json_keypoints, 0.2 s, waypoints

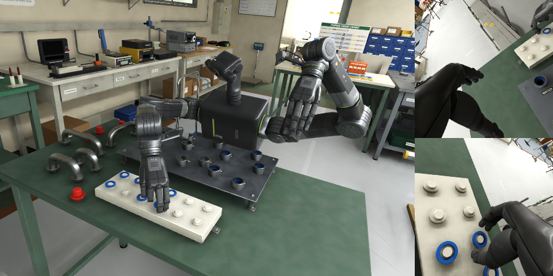R 719 33 901, -1 0 -100, 70 71 0, 43, tips 15 18 124, 24 76 125, 7 76 125, -10 40 66, -22 39 60. L 473 315 1135, 0 0 -100, -100 0 0, 96, tips 15 12 123, 21 -106 124, 4 -106 125, -13 -107 122, -28 -104 102. Base. Camera 1240 398 1411, -83 -37 -43, -44 89 8
{"right": {"points": [719.5, 32.5, 1021.0, 696.6, 10.4, 901.1, 740.9, 55.1, 900.9], "thumb": [14.9, 17.9, 124.4], "index": [23.6, 75.6, 125.1], "middle": [6.8, 76.0, 125.4], "ring": [-10.1, 40.0, 65.9], "little": [-21.6, 38.9, 59.5]}, "left": {"points": [473.0, 315.8, 1254.8, 414.9, 315.4, 1134.8, 530.9, 315.4, 1134.7], "thumb": [15.1, 12.0, 123.1], "index": [21.1, -105.7, 124.2], "middle": [4.0, -106.2, 125.3], "ring": [-12.5, -106.9, 121.5], "little": [-28.1, -104.4, 102.2]}, "base": [0.0, 0.0, 0.000]}

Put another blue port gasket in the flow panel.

{"right": {"points": [718.5, 32.8, 1016.8, 696.2, 10.9, 896.8, 740.4, 55.3, 896.8], "thumb": [15.0, 18.4, 124.4], "index": [23.6, 75.7, 125.1], "middle": [6.8, 76.1, 125.3], "ring": [-10.2, 40.0, 66.0], "little": [-21.4, 38.9, 59.5]}, "left": {"points": [473.1, 315.8, 1254.3, 414.9, 315.8, 1134.4, 530.9, 315.8, 1134.2]}}
